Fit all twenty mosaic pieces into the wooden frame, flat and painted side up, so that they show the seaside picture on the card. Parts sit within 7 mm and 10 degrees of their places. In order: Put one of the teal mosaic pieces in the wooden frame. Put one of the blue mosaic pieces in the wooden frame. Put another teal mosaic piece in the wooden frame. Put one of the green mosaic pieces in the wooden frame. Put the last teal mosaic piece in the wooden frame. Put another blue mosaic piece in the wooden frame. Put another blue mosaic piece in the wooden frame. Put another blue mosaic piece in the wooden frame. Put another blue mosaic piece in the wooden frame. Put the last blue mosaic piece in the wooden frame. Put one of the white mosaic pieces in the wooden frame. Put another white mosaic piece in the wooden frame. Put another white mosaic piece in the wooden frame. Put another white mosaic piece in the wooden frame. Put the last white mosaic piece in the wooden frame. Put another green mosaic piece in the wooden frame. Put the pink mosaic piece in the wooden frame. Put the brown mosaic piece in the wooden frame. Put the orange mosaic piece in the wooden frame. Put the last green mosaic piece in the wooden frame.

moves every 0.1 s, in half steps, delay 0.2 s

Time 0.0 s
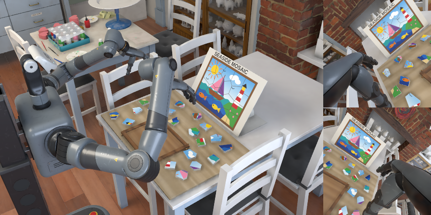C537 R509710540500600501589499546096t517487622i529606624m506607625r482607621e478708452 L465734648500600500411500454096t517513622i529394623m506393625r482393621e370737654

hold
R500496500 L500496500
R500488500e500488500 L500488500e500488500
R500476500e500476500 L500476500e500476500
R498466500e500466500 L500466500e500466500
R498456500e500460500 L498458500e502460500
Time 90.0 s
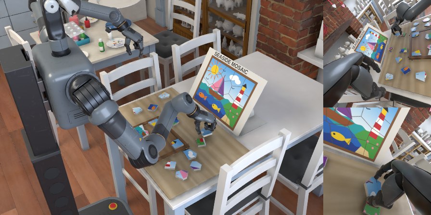C537 R542780577503600500599497516030t517514624i526577625m506544567r487541559e476735494 L461723672500600500404500529026t517483624i526425625m506457575r487460566e359644658

R420500523500418502500e516474444
R422500523501418502500e526468453
R422500522501418502500e537462462
R422500522501418502500e546454474
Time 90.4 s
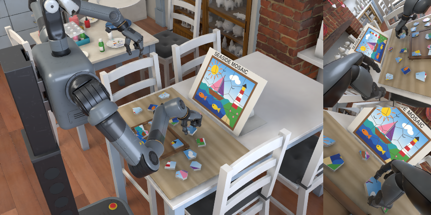C537 R525780582502600500571498570030t517514624i526577625m506544566r487541559e477731480 L461723672500600500404500529026t517483624i526425625m506457575r487460566e359644658

R422498522501418502500
R424500522500420500500
R433506520500426500500
R442512516500436502500
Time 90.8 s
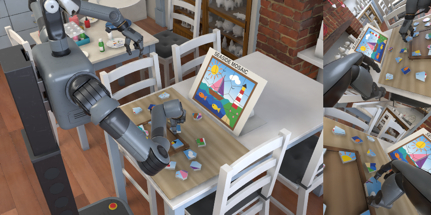C537 R508780586501600501518498598030t517514624i526577625m506544566r487541559e486722474 L461723672500600500404500529026t517483624i526425625m506457575r487460566e359644658

R460512512501454502500
R475510508501472502500
R489504503500488502500
hold
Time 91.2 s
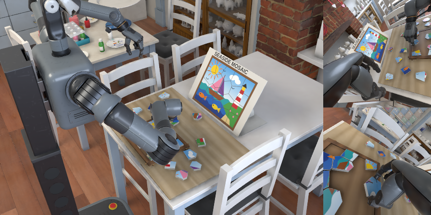C537 R497782590501600502476498597030t517514624i526577625m506544566r487541559e495715479 L461723672500600500404500529026t517483624i526425625m506457575r487460566e359644658

hold
hold
R500502502500500498500
R500506502501500496500
R500512500
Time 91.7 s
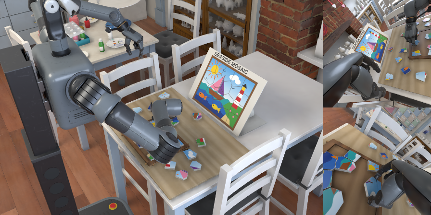C537 R496783590500600502474498596030t517514624i526577625m506544566r487541559e496714480 L461723672500600500404500529026t517483624i526425625m506457575r487460566e359644658

R500516500
R500516500
R502512500
R500506500
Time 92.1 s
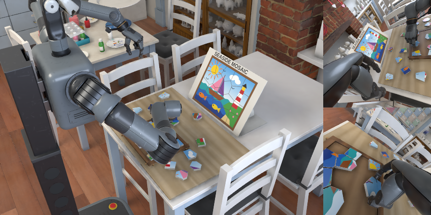C537 R496785590502600502473499596030t517514624i526577625m506544566r487541559e495715481 L461723672500600500404500529026t517483624i526425625m506457575r487460566e359644658

hold
hold
hold
Rt500503500i500497500
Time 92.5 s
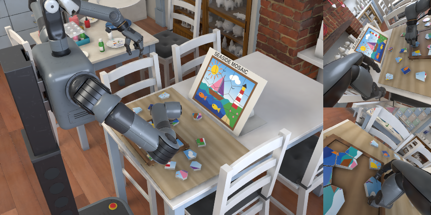C537 R496787590502600502474499596030t517514624i526577625m506544566r487541559e494716481 L461723672500600500404500529026t517483624i526425625m506457575r487460566e359644658

Rt500501500i500499500
Rt500499500i500501500
Rt500498500i500502500
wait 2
Rm500500501r500500501
Ri500501500m500500505r500499504
Rt500501500m500500506r500499506
Rm500500506r500499506
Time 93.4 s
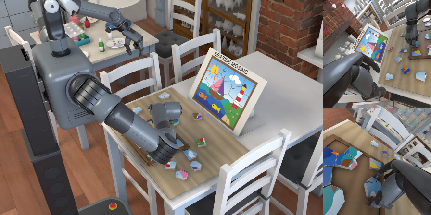C537 R496787590502600502474499596034t517511624i526579625m506544566r487541559e494716481 L461723672500600500404500529026t517483624i526425625m506457575r487460566e359644658

R500494500m500500504r500500504
R500484500
R502476507500504500500
R506472518500510500500
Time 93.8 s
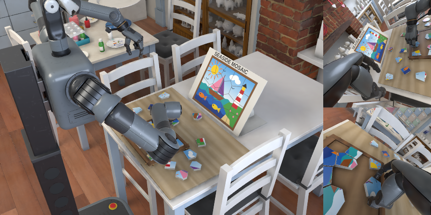C537 R496786590502600502474499596033t517512624i527580625m506543573r487540566e495716481 L461723672500600500404500529026t517483624i526425625m506457575r487460566e359644658

R508472541500520500500m500500501
R513474571500534500500
R517484597500546502500
R520496615500556502500
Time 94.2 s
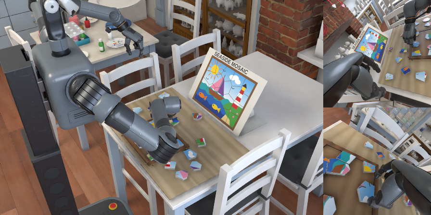C537 R497781595502600502481498598033t517512624i527580625m506543574r487540566e495717483 L461723672500600500404500529026t517483624i526425625m506457575r487460566e359644658

R522504617500556500500
R518510608500552498500
R514512584502542499500
R509512554502528499500
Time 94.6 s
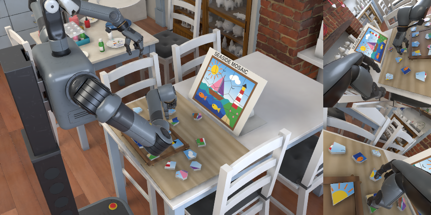C537 R501779615500600501515499599033t517512624i527580625m506543575r487540566e488726504 L461723672500600500404500529026t517483624i526425625m506457575r487460566e359644658

R505508528502514499500
hold
R501502502500502498500
hold
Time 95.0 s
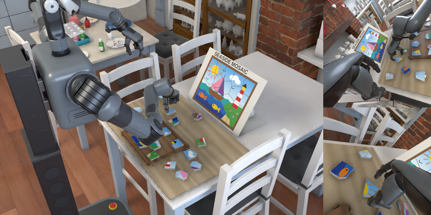C537 R503782631500600501541499591033t517512624i527580625m506543575r487540566e481728519 L461723672500600500404500529026t517483624i526425625m506457575r487460566e359644658

R500500500
R500502498t500502500i500498500
R500510498t500506500i499494500m500500497r500500498
R502518499t500501500i500498500m500501500r500500501
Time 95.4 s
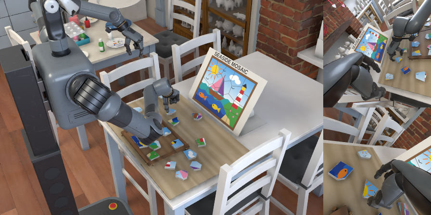C537 R503782631501600501542498591033t517512624i527580625m506543575r487540566e481728519 L461723672500600500404500529026t517483624i526425625m506457575r487460566e359644658

R500524500i500501500r500500501
R500526502
R498522500m500500501
R498514500
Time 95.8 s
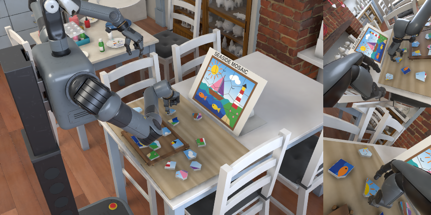C537 R504785631501600501542498591030t517515624i526577625m506544574r487540566e480728520 L461723672500600500404500529026t517483624i526425625m506457575r487460566e359644658

R500506500
hold
hold
Rt500505500i499495500
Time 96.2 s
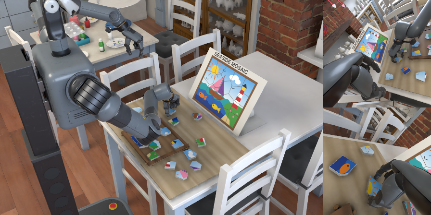C537 R504788631501600501541498591032t516513624i526579625m506544575r487540567e479729520 L461723672500600500404500529026t517483624i526425625m506457575r487460566e359644658

R500502498
hold
Rt500505500i499495500
hold
Rt500501500i500501500
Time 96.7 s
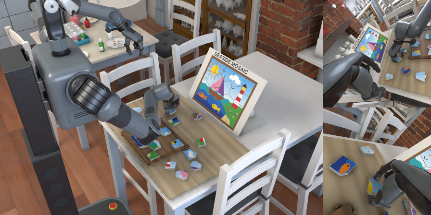C537 R504788631501600501542499591027t516516624i526574625m506544575r487540567e479729520 L461723672500600500404500529026t517483624i526425625m506457575r487460566e359644658

Rt501504499i500497499m500500499r500500499
Rt501507499i500495499m500500497r500500497
R502498500
R500490500i500494499m500500497r500500497
R497480495502504499500m500500497r500500497
R494472484502508499500m500500497r500500497e504506476
R486470467504516499500m500500497r500500497e498514460
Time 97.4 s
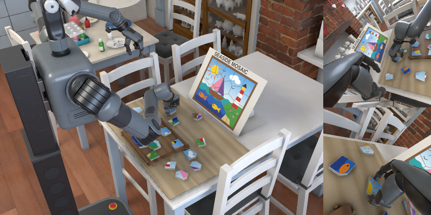C537 R504788631501600501542499591025t517517624i526573625m506544572r487540564e479729520 L461723672500600500404500529026t517483624i526425625m506457575r487460566e359644658

R475470444504526499500m500500497r500501498
R465476425504534499500
R461488412507540498500
R461500410507542496500m500500498r500501499
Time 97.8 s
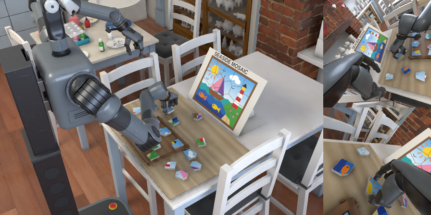C537 R501782624502600504552495585025t517517624i526573625m506544569r487540560e478732511 L461723672500600500404500529026t517483624i526425625m506457575r487460566e359644658

R463508416505540497500
R471510437503530497500
R480512458500520498500
R489508479498512500500
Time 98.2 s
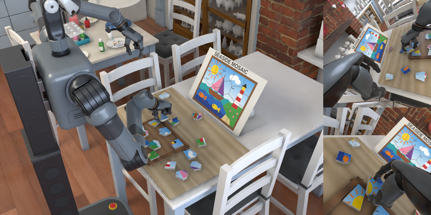C537 R493781605506599508575490566025t517517624i526573625m506544566r487542559e464740495 L461723672500600500404500529026t517483624i526425625m506457575r487460566e359644658

R496504493498504500500
hold
hold
hold
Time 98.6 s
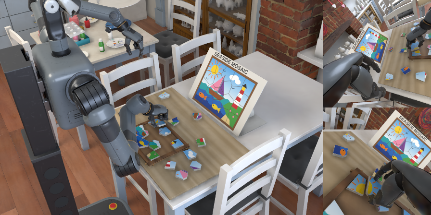C537 R490782600508599508581489558025t517517624i526573625m506544566r487542559e459742491 L461723672500600500404500529026t517483624i526425625m506457575r487460566e359644658

R500502500499502498500
R500504500
R500506500
R500506500498500500500
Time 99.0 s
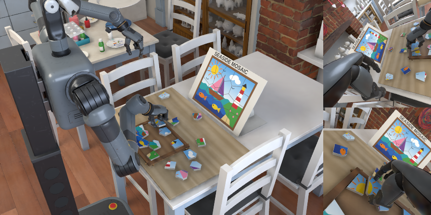C537 R490783599509599507581489558025t517517624i526573625m506544566r487542559e459742492 L461723672500600500404500529026t517483624i526425625m506457575r487460566e359644658

R500510498
R500512498e506498500
R500514498
R500512500
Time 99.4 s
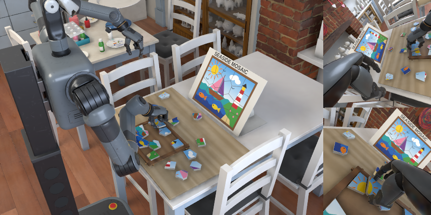C537 R490785599510599506581489558025t517517624i526573625m506544566r487542559e459742492 L461723672500600500404500529026t517483624i526425625m506457575r487460566e359644658

hold
hold
R500502500
hold
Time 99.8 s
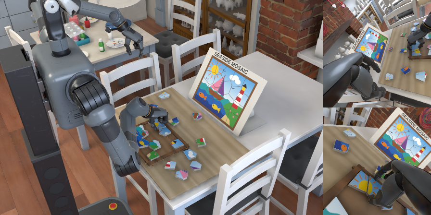C537 R490786599510599506581489558025t516517624i526573625m506544566r487542559e460742492 L461723672500600500404500529026t517483624i526425625m506457575r487460566e359644658

Rt501504500i500496500 Lt500502500i500498500
Rt500501500i500499500 Lt500507500i501493500
Rt500499500i500501500 Lt500510500i501490500
Rt500498500
Ri500501500
hold
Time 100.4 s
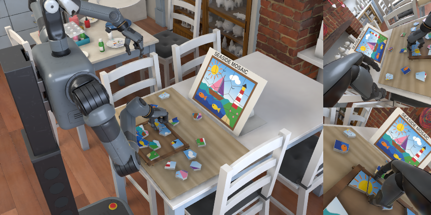C537 R490786599509599506581489558025t516517624i526574625m506544566r487542559e460742492 L461723672500600500404500529034t517488624i527419625m506457575r487460566e359644658

hold
Rt500498500
hold
hold
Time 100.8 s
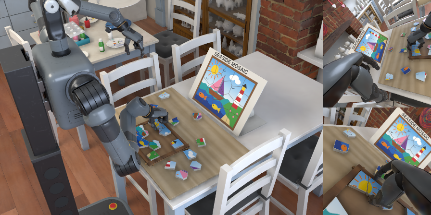C537 R490786599509599506581489558026t516517623i526575625m506544566r487542559e460742492 L461723672500600500404500529041t517493624i527415625m506457575r487460566e359644658

R500498500t500497500
R500490500
R500480498t500498500
R506474491500498500500t500501500i500501500m500499504r500499504
R516472479500496500500m500500506r500499505
R532472463500490500500t501502500m500500506r500499505
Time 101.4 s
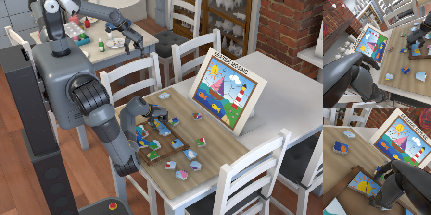C537 R490784599510599506581489558029t516514623i526575625m506544566r487542559e460742492 L461723672500600500404500529041t517493624i527415625m506457575r487460566e359644658

R545474443500484502500m500500505r500499504
R557466428497482503500e542464422
R563454421497480503500m500500502r500500502e549450413
R566444418498478501500e547438411
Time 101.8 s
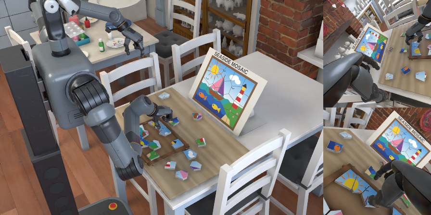C537 R496779591509599506577489564027t517516623i526576625m506544572r487540565e464739483 L461723672500600500404500529041t517493624i527415625m506457575r487460566e359644658

R564438417498478501500m500500501e545428412 L500502500500498500500
R564436417497478503500 L508514500500492500500
R564438417497478503500 L516532500500484500500
R559444428497480503500 L527552499502472500500
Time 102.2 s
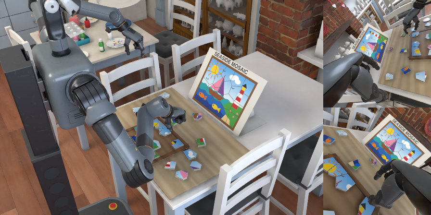C537 R510767574506600505566492575027t517516623i526576625m506544574r487540566e474726464 L461723672500600500404500529041t517493624i527415625m506457575r487460566e359644658

R551452437497482503500 L536568497502462500500
R548454440498484501500 L541574494500458498500
R548454440498484501500 L541576494499456496500
R548456440497484503500 L543576494501456496500
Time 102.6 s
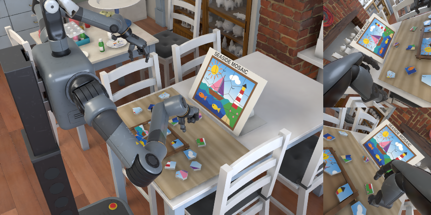C537 R523754558504600504553494585027t517516623i526576625m506543575r487540567e480706449 L467734672499600500400499509041t517493624i527415625m506457575r487460566e362651662

R552452433497484503500 L547584493502454499500
R560444425497482503500 L552594497502446499500
R566440418497480503500 L556602498501442496500e554640497
R567438416498478501500 L559606496503440497500e564636483
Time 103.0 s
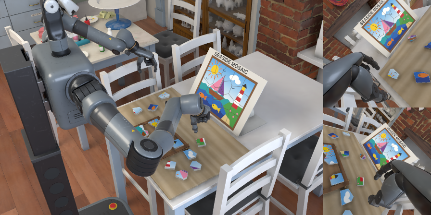C537 R533744544502600503542496591027t517516623i526576625m506543575r487540567e482685441 L476751671499600500403499476041t517493624i527414625m506457575r487460566e369671667

R563440421498478501500 L553596495502446499500e567622472
R555446429497482503500 L545578495502456499500e560596468
R541458444497486503500 L532556496502466499500
R526474463498490501500 L519538497502478499500
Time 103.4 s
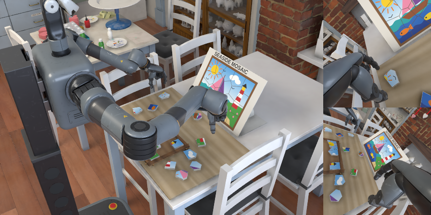C537 R547730527502600502527498596027t517516623i526576625m506543575r487540567e481669439 L488773671500600500421500438041t517493624i527414625m506456575r487460566e382699664

R513486481498494501500 L508520500502488500500
L502508500
R500498498
R500502498
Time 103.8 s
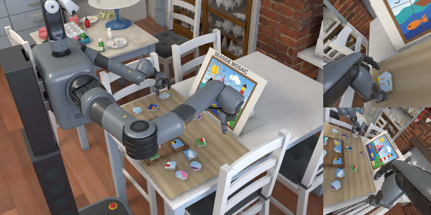C537 R554723518500600501519499598027t517516623i526576625m506543575r487540567e482669440 L493782670500600501434501425041t517493624i527414625m506456575r487460566e389709660

hold
L500504502
L501510504
L501516504499500498500
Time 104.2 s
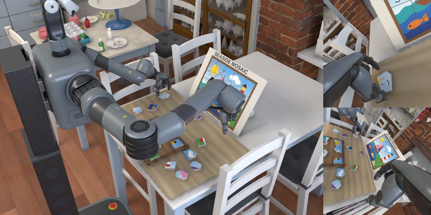C537 R554723518500600500519500598027t517516623i526576625m506543575r487540567e482669440 L493782670500600501434501425041t517493624i527414625m506456575r487460566e389709660

L500522502
L498524500
L500522498
L500514500
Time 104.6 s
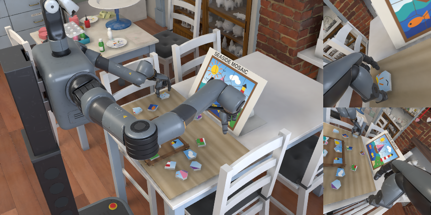C537 R554723518500600500519500598027t517516623i526576625m506543575r487540567e482669440 L493785671501600500434501425041t517493624i527414625m506456575r487460566e389711659

hold
L500500500
hold
hold
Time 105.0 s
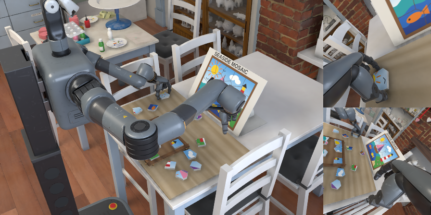C537 R554723518500600500519500598027t517516623i526576625m506543575r487540567e482669440 L493789671501600500434501425041t517493624i527414625m506457575r487460566e390712658

Lt500495500i500503500
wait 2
Lt500497500i500504500
hold
Li500504500
Lt500499500i500502500
Lt501496499i500505499m500500497r500500497
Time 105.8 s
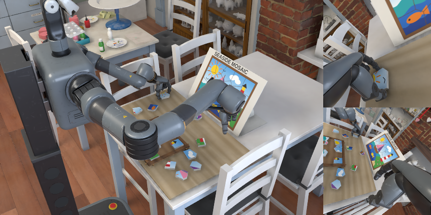C537 R554723518500600500519500598027t517516623i526576625m506543575r487540567e482669440 L493788671501600500434501425034t517488624i527419625m506456575r487460566e390712658

L500496500
L500488500t500494499i499506499m500500497r500500497
L497480495500506500500t500493500m500500497r500500497
L494474484500512500500i499506500m500500497r500500497
L490470465500524502500m500500497r500500497
L484468440500542502500
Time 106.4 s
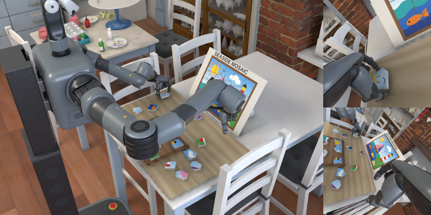C537 R554723518500600500519500598027t517516623i526576625m506543575r487540567e482669440 L493786671501600500433501426033t516488623i527420625m506456571r487460563e389711659

L477478418500556502500m500500497r500499498e472460520
L473490404499566504500
L470496398497570503500
L471500394497572503500
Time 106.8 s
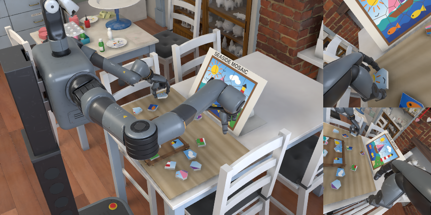C537 R554723518500600500519500598027t517516623i526576625m506543575r487540567e482669440 L490780659500600501414501448033t516487624i527420625m506456568r487460560e384705662

L471500394499574504500
L471500394501574504500
L471498394501574504500
L471500394499574504500
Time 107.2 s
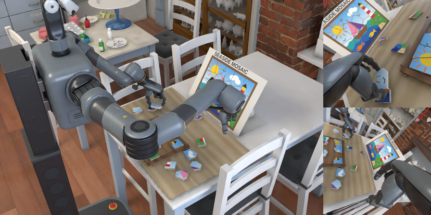C537 R554723518500600500519500598027t517516623i526576625m506543575r487540567e482669440 L484780636497600501400497500033t516487624i527420625m506456566r487459559e382698665

L472504400499570504500
L476508409501562504500
L481510429501548502500e554490499
L487512453501532502500
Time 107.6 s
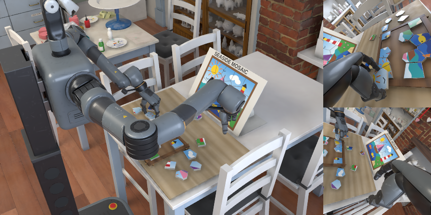C537 R554723518500600500519500598027t517516623i526576625m506543575r487540567e482669440 L478780613496600504414495551033t516487624i527420625m506456566r487459559e390693667

L492508473500518502500
hold
Lt502494500i499507499m500499500r500499500
hold
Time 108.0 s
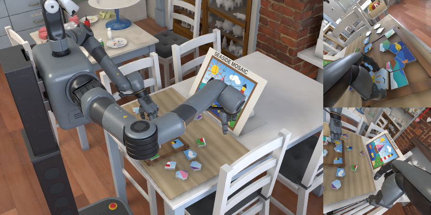C537 R554723518500600500519500598027t517516623i526576625m506543575r487540567e482669440 L475783602496600506431493572033t516487624i527420625m506456566r487459559e399692667

hold
L501502502500498502500
L501504502497496503500
L501504502
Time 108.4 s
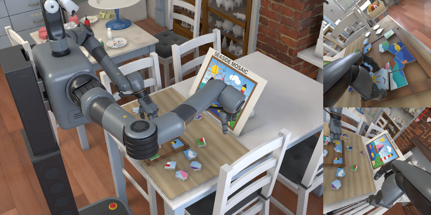C537 R554723518500600500519500598027t517516623i526576625m506543575r487540567e482669440 L475783602496600506431493572033t517488624i527420625m506456566r487458559e399692667

L501504502500498502500
L500508500
L500512500
L500514500
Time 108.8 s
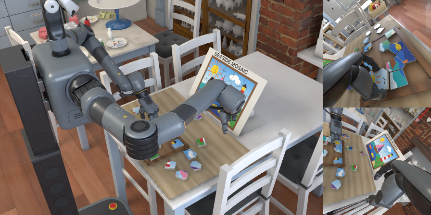C537 R554723518500600500519500598027t517516623i526576625m506543575r487540567e482669440 L475784603494600504430492571033t517488624i527420625m506455566r487458559e400692666

L500512500
hold
L498502500
hold
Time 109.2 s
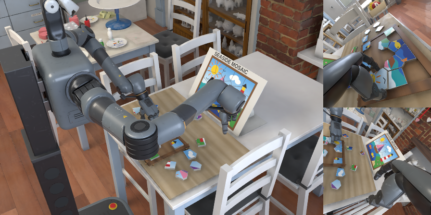C537 R554723518500600500519500598027t517516623i526576625m506543575r487540567e482669440 L475786603493600504430492571033t517488624i527420625m506455566r487458559e400694666

hold
Lt501495500i500504500
Lt500498500i500501500
Lt500501500i500499500
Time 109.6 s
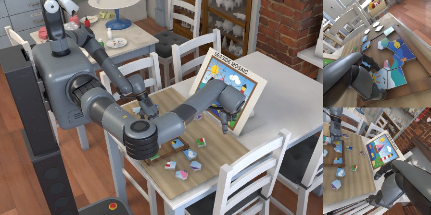C537 R554723518500600500519500598027t517516623i526576625m506543575r487540567e482669440 L475787602493600504430492571033t517488624i527420625m506455566r487458559e400694666

Li500499500
Lt500502500i500499500
hold
Li500499500
L500498500m500501504r500501504
